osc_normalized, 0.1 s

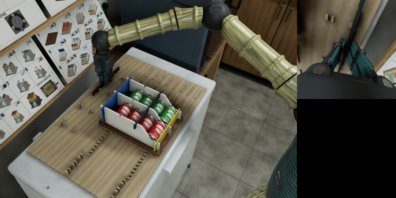R 907 -480 888, 0 -1 -100, 92 -39 0, 20. Camera 600 485 1884, 6 -66 -75, -99 -14 4

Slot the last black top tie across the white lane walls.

[0.002, -0.005, -0.001, 0.000, 0.000, 0.000, 1.00]
